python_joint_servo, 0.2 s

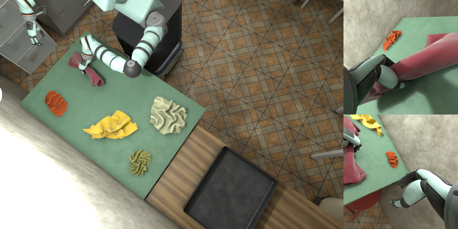R joints 104 87 -44 109 121 -95 55, 597 -238 163, 0 0 -100, 91 42 0, 40, tips 13 13 104, 18 66 105, 4 66 105. L joints 121 44 -79 113 95 -107 131, 573 -5 14, 1 0 -100, -100 0 -1, 4, tips 11 -24 104, 18 -41 105, 3 -42 104. Torso joints 37. Base. Camera 756 750 1245, -20 -15 -97, -57 82 -1
right.servo_j([1.815, 1.514, -0.762, 1.898, 2.111, -1.660, 0.961])
right.gripper.move(0.040)
right.move_thumb(0.013, 0.013, 0.104)
right.move_index(0.018, 0.066, 0.105)
right.move_middle(0.004, 0.066, 0.105)
left.servo_j([2.106, 0.775, -1.382, 1.964, 1.654, -1.875, 2.284])
left.gripper.move(0.004)
left.move_thumb(0.011, -0.024, 0.104)
left.move_index(0.018, -0.041, 0.105)
left.move_middle(0.003, -0.042, 0.104)
torso.move(0.037)
base.move(0.000, 0.000, 0.000)

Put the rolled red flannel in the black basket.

left.gripper.move(0.000)
left.move_thumb(0.013, -0.032, 0.103)
left.move_index(0.018, -0.034, 0.102)
left.move_middle(0.003, -0.041, 0.104)
